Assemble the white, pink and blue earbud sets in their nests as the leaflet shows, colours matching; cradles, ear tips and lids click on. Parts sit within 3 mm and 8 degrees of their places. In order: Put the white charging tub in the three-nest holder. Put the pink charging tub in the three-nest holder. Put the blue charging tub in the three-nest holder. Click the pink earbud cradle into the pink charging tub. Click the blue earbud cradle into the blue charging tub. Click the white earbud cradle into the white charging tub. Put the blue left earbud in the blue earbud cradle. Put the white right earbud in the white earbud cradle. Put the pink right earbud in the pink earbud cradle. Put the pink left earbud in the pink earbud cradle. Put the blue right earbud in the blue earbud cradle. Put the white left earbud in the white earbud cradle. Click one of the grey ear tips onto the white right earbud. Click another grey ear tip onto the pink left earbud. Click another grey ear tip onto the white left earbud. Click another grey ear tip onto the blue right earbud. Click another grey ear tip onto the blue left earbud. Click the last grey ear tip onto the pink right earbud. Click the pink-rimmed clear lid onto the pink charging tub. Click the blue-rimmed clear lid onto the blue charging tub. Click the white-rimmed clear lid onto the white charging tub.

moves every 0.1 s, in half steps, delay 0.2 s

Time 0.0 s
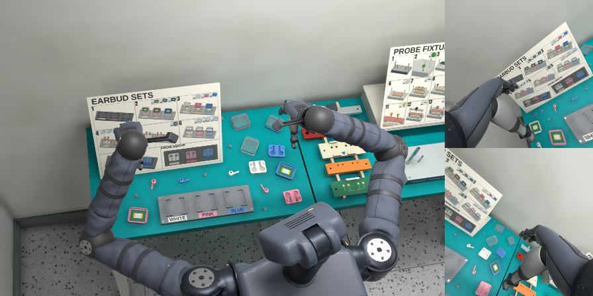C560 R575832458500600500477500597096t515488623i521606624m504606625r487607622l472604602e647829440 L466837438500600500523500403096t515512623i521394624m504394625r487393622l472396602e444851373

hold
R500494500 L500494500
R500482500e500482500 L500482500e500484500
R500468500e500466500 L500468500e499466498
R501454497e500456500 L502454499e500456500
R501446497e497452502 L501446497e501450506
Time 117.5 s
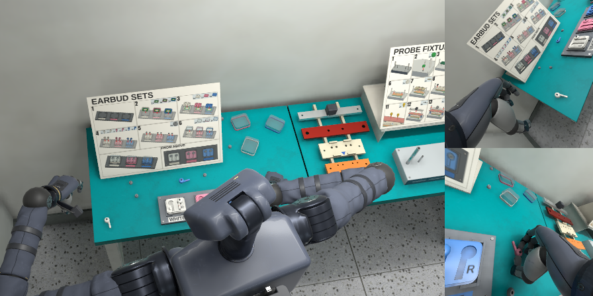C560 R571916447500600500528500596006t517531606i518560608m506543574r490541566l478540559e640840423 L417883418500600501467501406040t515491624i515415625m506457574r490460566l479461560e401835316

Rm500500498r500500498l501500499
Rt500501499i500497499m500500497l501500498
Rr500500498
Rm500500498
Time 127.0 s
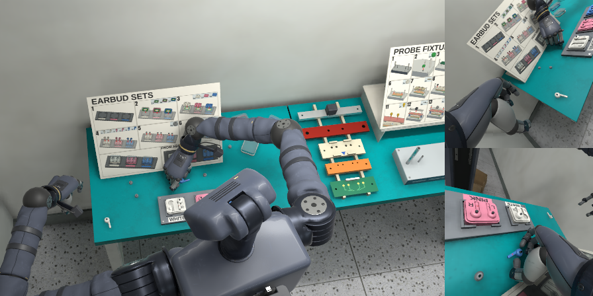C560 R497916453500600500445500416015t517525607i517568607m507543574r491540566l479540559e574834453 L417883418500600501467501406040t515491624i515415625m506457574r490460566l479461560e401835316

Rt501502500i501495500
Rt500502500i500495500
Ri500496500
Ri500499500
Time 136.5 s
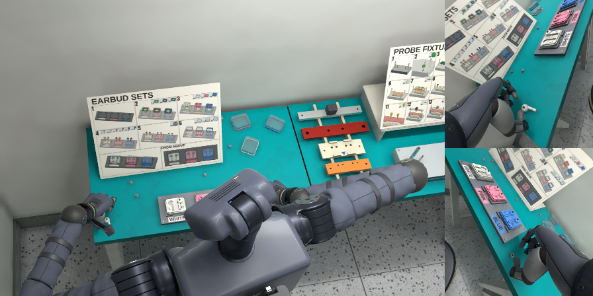C560 R568909431500600500435500576013t518527606i517566608m507543574r490540566l478539560e653818414 L439909416501600500458500409015t517475606i517433607m506457573r490460565l478461559e408850319

hold
hold
L499512498500502500500
L498522497501504502500
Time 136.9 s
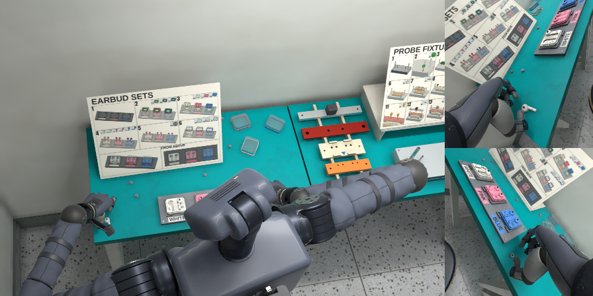C560 R568909431500600500435500576013t518527606i517566608m507543574r490540566l478539560e653818414 L439909416501600500458500409016t517475606i517431608m506457575r490460566l478461559e408850319

L501528497
L502528499
L500522500
L500514500
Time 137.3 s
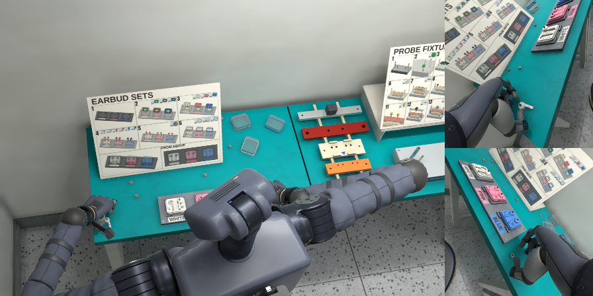C560 R568909431500600500435500576013t518527606i517566608m507543574r490540566l478539560e653818414 L439915415500600500456500410016t517475606i517431608m506457575r490460566l478461559e409852319

L500506500
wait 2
Lt500492500i500505500
L499498498t500490500
Lt500497500
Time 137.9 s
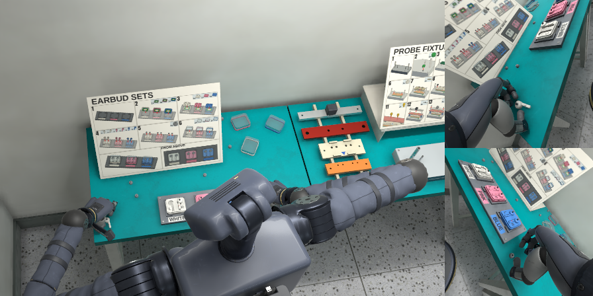C560 R568909431500600500435500576013t518527606i517566608m507543574r490540566l478539560e653818414 L439917416500600501456500410016t517475606i517431607m506457575r490460566l478461559e409852319

Lt501500500i501505500
hold
Lt500499500i500504500
Lt500497500i499500500
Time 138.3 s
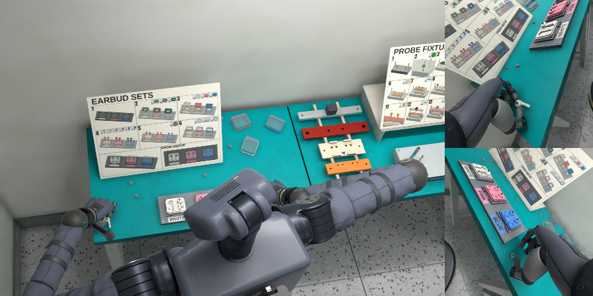C560 R568909431500600500435500576013t518527606i517566608m507543574r490540566l478539560e653818414 L439916415500600500456500410007t517469606i518437608m506457574r490460566l478461559e409852319

Lt500500499i500501499m500499499r500500499
Lm500500498r500500498l501500499
Lt500500499i500503499m500500497l501500498
Lt500499500r500500498
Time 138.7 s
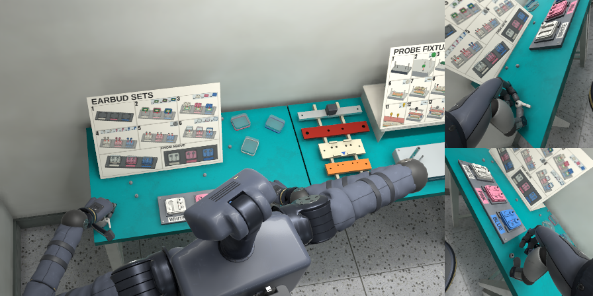C560 R568909431500600500435500576013t518527606i517566608m507543574r490540566l478539560e653818414 L439916415500600500456500410006t518468606i518439608m506457574r490460566l478461559e409852319

Lm500500498l500500498
hold
Lr500499499
hold
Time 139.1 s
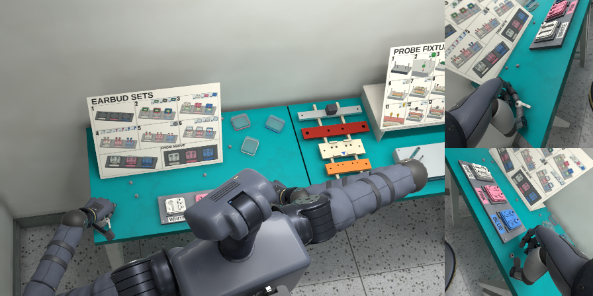C560 R568909431500600500435500576013t518527606i517566608m507543574r490540566l478539560e653818414 L439916415500600500456500410005t518469606i518440608m506457571r490460563l479461557e409852319

hold
L500498500
L500492500
L503484501
L515472506501502502500
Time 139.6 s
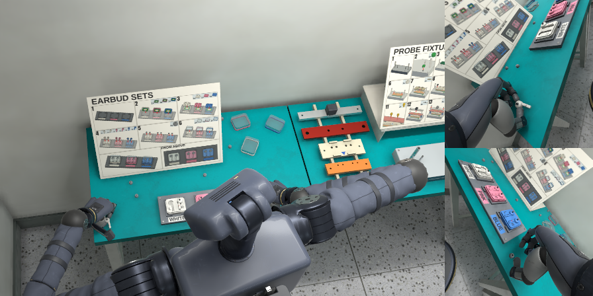C560 R568909431500600500435500576013t518527606i517566608m507543574r490540566l478539560e653818414 L439916415500600500456500410005t518468606i518440608m506457571r490459563l479461557e409852319

L530462508502504503500
L554458515501506506500
L572462522502506508500
L583478525506508510500
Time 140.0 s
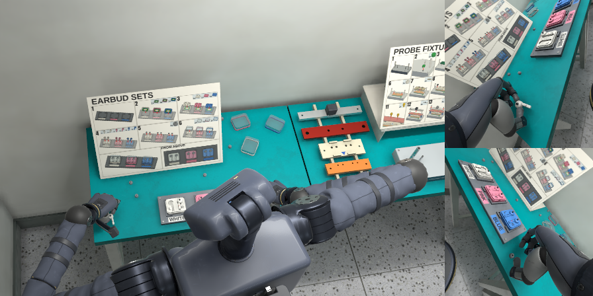C560 R568909431500600500435500576013t518527606i517566608m507543574r490540566l478539560e653818414 L443909417498600501455500411005t518468606i518440608m506457571r490459563l479461557e408852320

L585492526506508510500
L587500525506508510500
L587500525506510510500
L585500526506510510500
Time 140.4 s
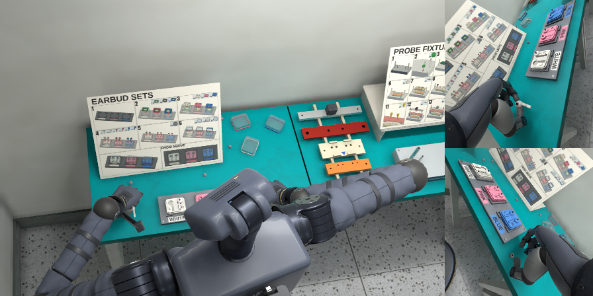C560 R568909431500600500435500576013t518527606i517566608m507543574r490540566l478539560e653818414 L461905422491599505450500414005t518468606i518440608m506457571r490459563l479461557e414860328

L585500526506508510500
L579500522505508509500
L568500519505508509500
L549500514504506507500
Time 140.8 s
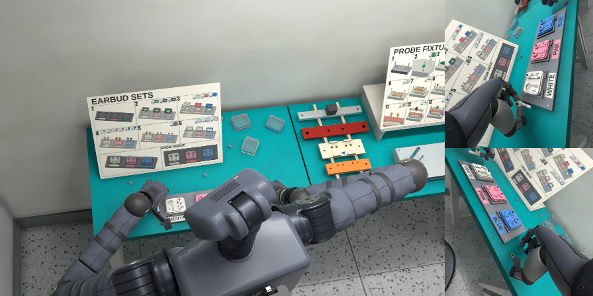C560 R568909431500600500435500576013t518527606i517566608m507543574r490540566l478539560e653818414 L480905428484598510444499417005t518468606i518440608m506457571r490459563l479461557e425870340

L533500509
L516500505
L504500500502500499500
hold
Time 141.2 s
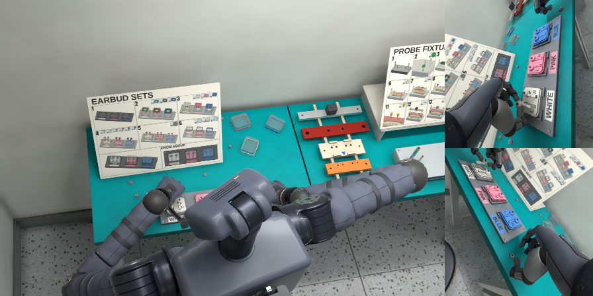C560 R568909431500600500435500576013t518527606i517566608m507543574r490540566l478539560e653818414 L490905431480597513441499419005t518468606i518440608m506457571r490459563l479461557e433875347

hold
hold
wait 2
L497508499498500501500
L497514499
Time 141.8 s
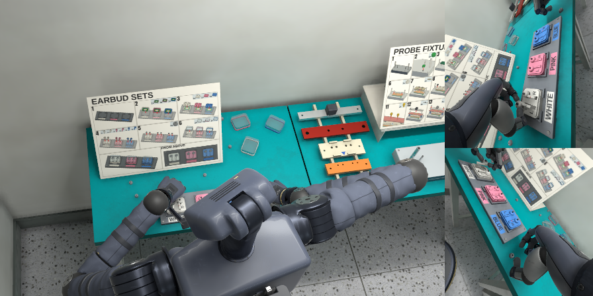C560 R568909431500600500435500576013t518527606i517566608m507543574r490540566l478539560e653818414 L490905431480597514441499419005t518468606i518440608m506457571r490459563l479461557e433875347

L499514498
L500510500
L500506500500488500500
L500502500499476498500
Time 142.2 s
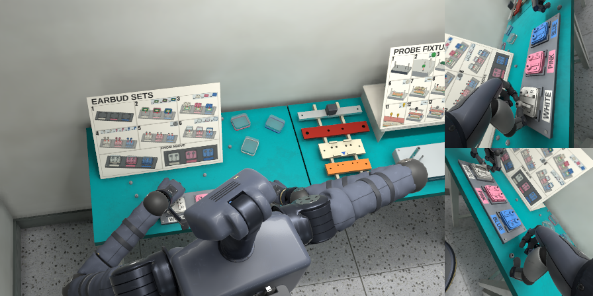C560 R568909431500600500435500576013t518527606i517566608m507543574r490540566l478539560e653818414 L489908431480597513441499419005t518468606i518440608m506457571r490459563l479461557e433875346

L499502498500486491500
L499504498499502482500
L495506498496508477500
L496504500491508475500
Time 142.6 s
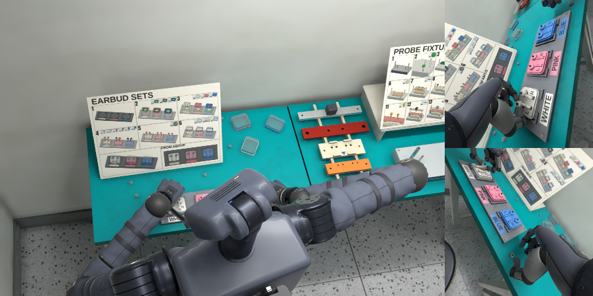C560 R568909431500600500435500576013t518527606i517566608m507543574r490540566l478539560e653818414 L490909430486598511448502414005t518468606i518440608m506457571r490459563l479461557e434877344

L497504502486504483500
L499504503484502493500
L501502502489500497500
hold
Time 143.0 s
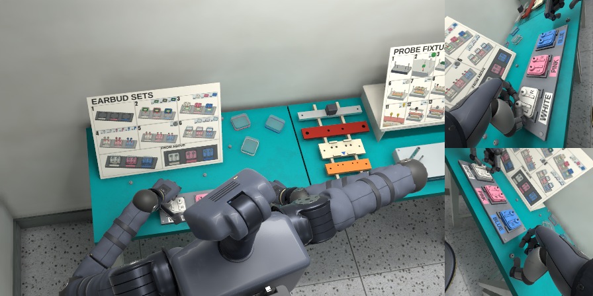C560 R568909431500600500435500576013t518527606i517566608m507543574r490540566l478539560e653818414 L489910430498600502445501416005t518468606i518440607m506457571r490459563l479461557e431874345

hold
hold
hold
hold
hold
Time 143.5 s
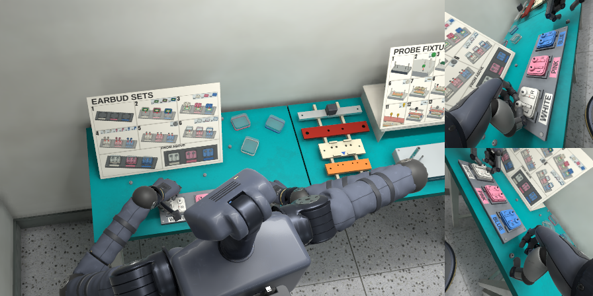C560 R568909431500600500435500576013t518527606i517566608m507543574r490540566l478539560e653818414 L489910430499600500446499416005t518468606i518440607m506457571r490459563l479461557e431874346

L500500500i500501500
Li500501500
L500496500t500502500i500498500
L500492500t500503500i500497500
L500484500t500505502i500496500
L498480501t500503500i499496500m500500501r500500501
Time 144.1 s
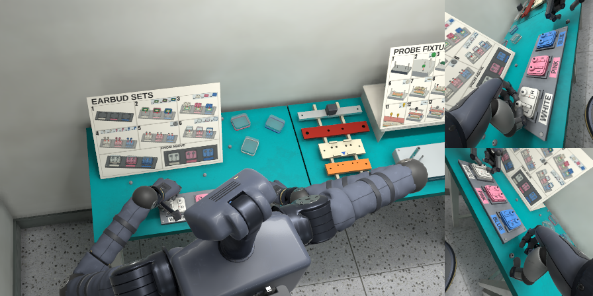C560 R568909431500600500435500576013t518527606i517566608m507543574r490540566l478539560e653818414 L489910430499600500446499416006t518469606i518439608m506457571r490459563l479461557e431874346

L486486503500498500500m500500502r500500502l500500502
L472496507500494500500m500500503
L452500513500488500500i500499500r500500502
L436500517499484498500l500500501
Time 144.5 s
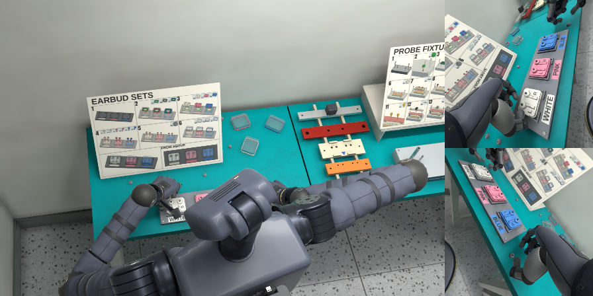C560 R568909431500600500435500576013t518527606i517566608m507543574r490540566l478539560e653818414 L487906431499600500447499415013t518473606i517434607m506457572r490459564l479461558e430873346

L427500520501482497500r500501501
L424502520502482499500
L430508519500484500500
L438512516500486500500l501500501
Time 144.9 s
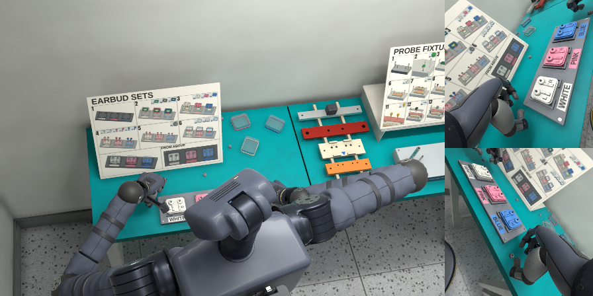C560 R568909431500600500435500576013t518527606i517566608m507543574r490540566l478539560e653818414 L473906435500600500457500410013t518473606i517433608m506457574r490460565l478461559e425870343

L454512512500490500500
L470510508500494500500m500500501
L486504503500496500500
hold
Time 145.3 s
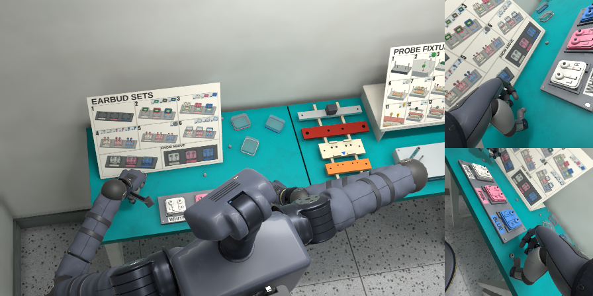C560 R568909431500600500435500576013t518527606i517566608m507543574r490540566l478539560e653818414 L461909438501600500466500406013t518473606i517433608m506457574r490460566l479461560e423868342

hold
hold
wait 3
L502512499
L502524499
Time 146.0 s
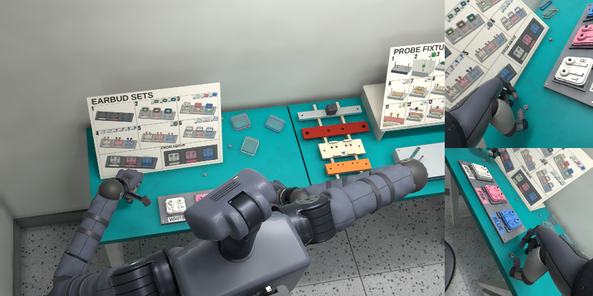C560 R568909431500600500435500576013t518527606i517566608m507543574r490540566l478539560e653818414 L460909438500600500467500406013t518473606i517433608m506457574r490460566l479461560e423868342

L500530500
L500528500
L500522500
L500514500
